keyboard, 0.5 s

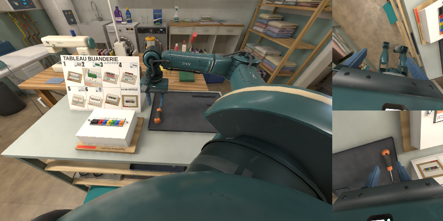R -49 359 418, -1 100 0, -100 -1 8, 46. L -334 161 24, 0 100 0, 71 0 71, 110. Base. Head -45 44. Camera 487, 0 70 72, 100 0 0

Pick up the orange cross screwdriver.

R> d3 f17 w2
